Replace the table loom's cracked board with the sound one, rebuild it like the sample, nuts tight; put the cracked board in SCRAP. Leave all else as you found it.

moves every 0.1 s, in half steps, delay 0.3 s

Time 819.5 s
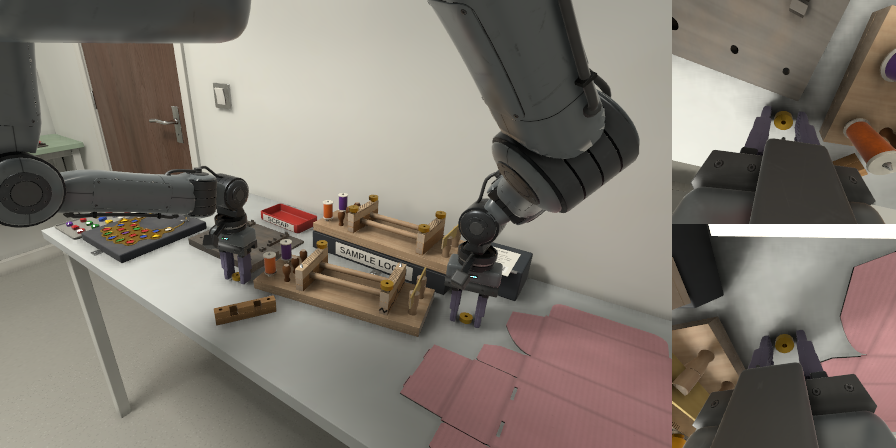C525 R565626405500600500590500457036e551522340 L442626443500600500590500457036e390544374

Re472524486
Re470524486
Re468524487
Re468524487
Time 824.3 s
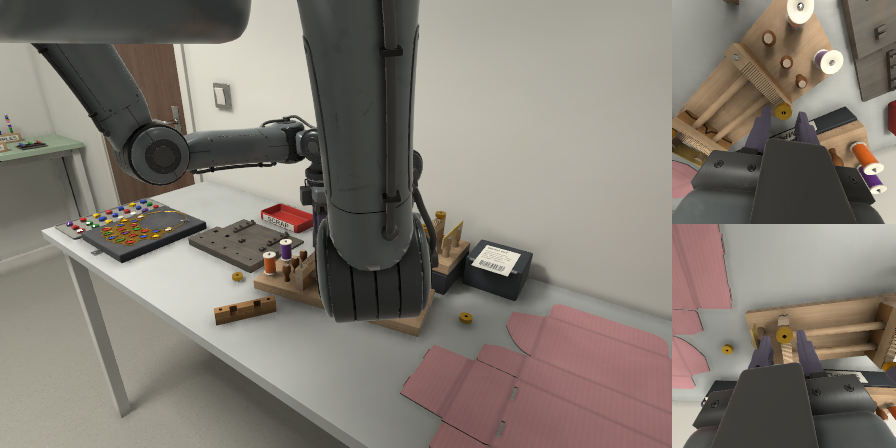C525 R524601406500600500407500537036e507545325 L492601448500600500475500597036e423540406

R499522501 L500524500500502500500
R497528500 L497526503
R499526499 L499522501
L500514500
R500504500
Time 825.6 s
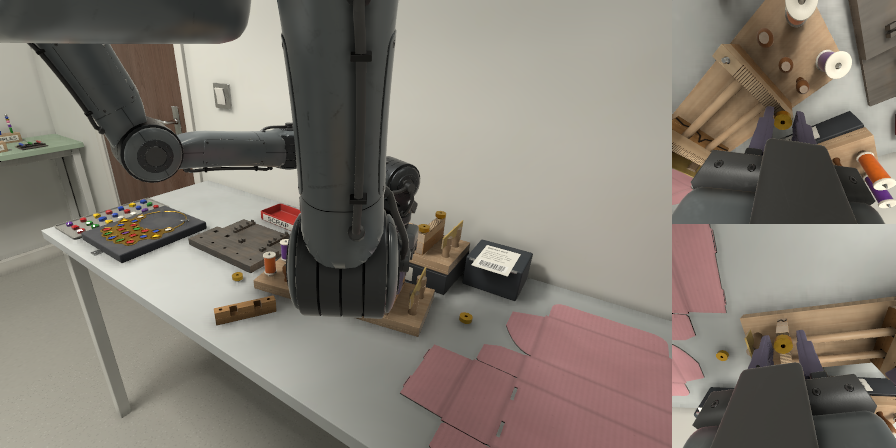C525 R524607406500600500407500537036e501545326 L492607448500600500476500597025e419540412

hold
R499500501500454500500 L501500501500452500500
R499500501500406500500 L501500501500406500500
R499500501500390500500 L501500501499390499500
R499500501500390500500 L501500501499390499500
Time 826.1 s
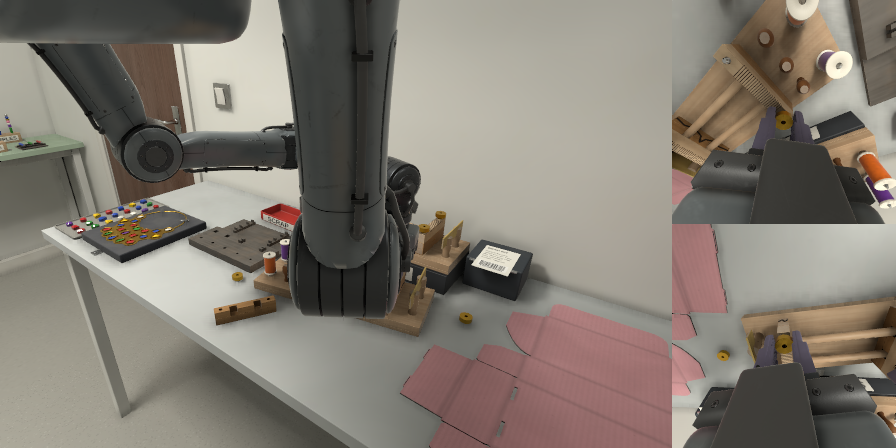C525 R524607406500600500407500537025e501545326 L492607448500600500476500597024e419540412

R499500501500390500500 L501500501499390499500
R499500501500390500500 L501500501500390500500
R499500501500390500500 L501500501500390500500
R499500501500390500500 L501500501500390500500
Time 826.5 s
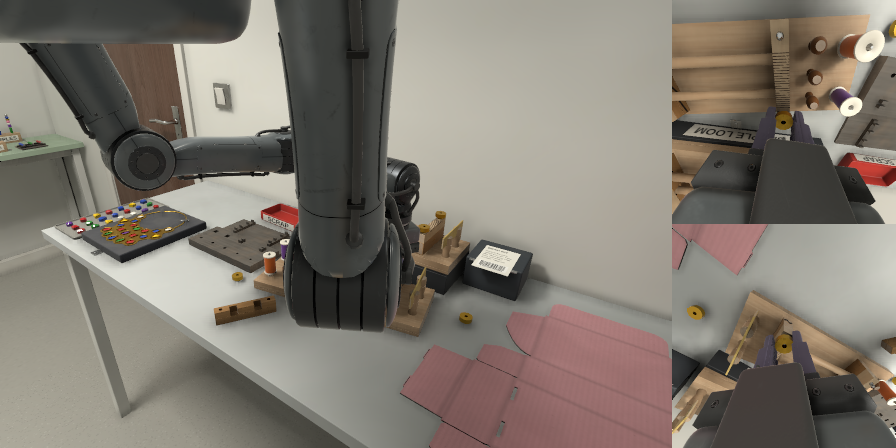C525 R524607406500600500407500463025e500546322 L492607448500600500415500553024e418542406

R499500501500390500500 L501500501500390500500
R499500501500392500500 L501500501500390500500
R499500501499392499500 L501500501500390500500
R499500501499390499500 L500500503500392500500
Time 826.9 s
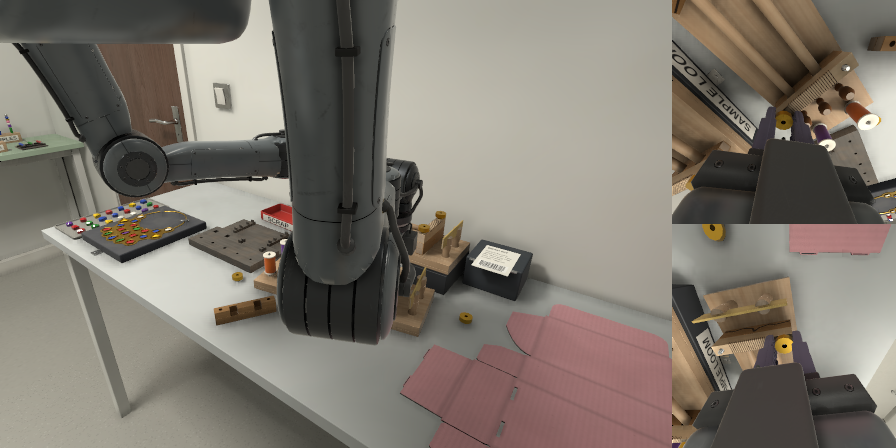C525 R524607406500600500466500406025e500546320 L492607448500600500404500472024e416543402

R499500501499390501500 L500500503500392500500
R499500501499392501500 L499500501500390500500
R499500501500392500500 L499500501500390500500
R499500501500392500500 L499500501500392500500
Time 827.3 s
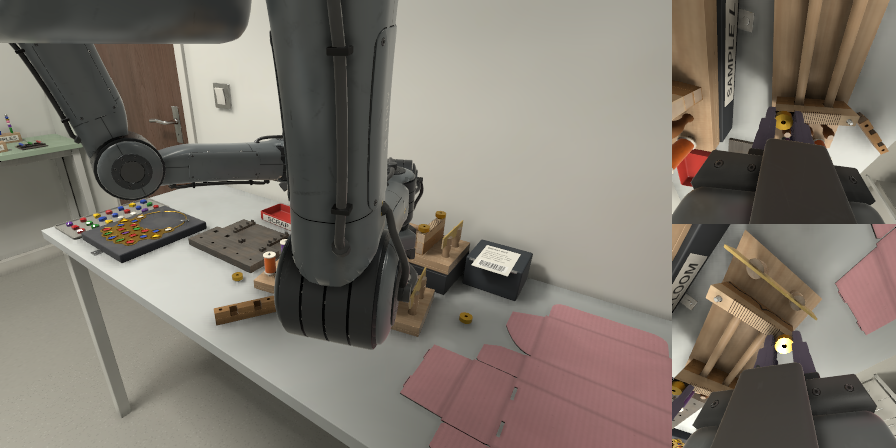C525 R524607406501600500547500412025e499546319 L492607448500600500456500410024e416544399

R499500501500390500500e508498521 L499500501500392500500
R499500501500390500500 L499500501500392500500e525494499
R499500501500392500500 L500500500500390500500
R499500501500392500500 L500500500500390500500
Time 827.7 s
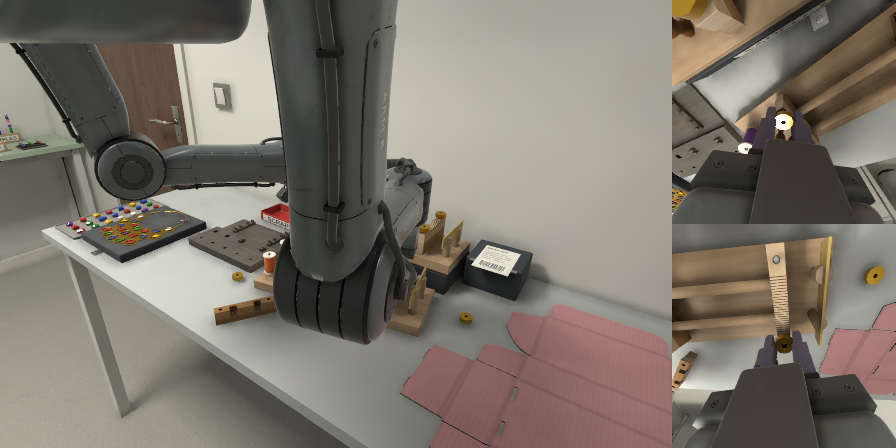C525 R524607406500600500597500476025e499546321 L492607448500600500538500407024e418543399

R499500501500390500500 L500500500500392500500
R499500501500390500500 L500500500500392500500
R500500503500392500500e511498515 L500500500500392500500e522494496
R501500501500392500500e504500504 L500500500500392500500e507498498
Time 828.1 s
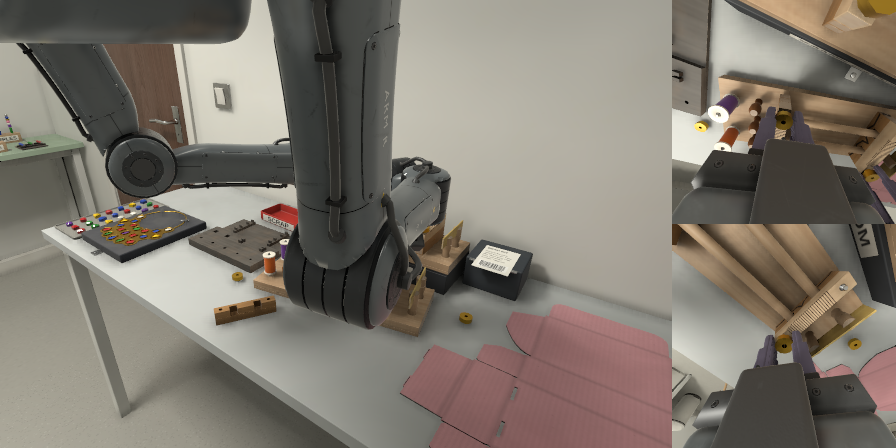C525 R524607406500600500583500556025e502545326 L492607448500600500594500466024e423542398

R501500501500390500500e501500501 L500500500500390500500e500500500
R501500501500390500500e501500501 L501500499500390500500e497500500
R501500501500392500500e501500501 L501500499500390500500e497502500
R501500501500390500500e500500500 L501500499500390500500e501500499
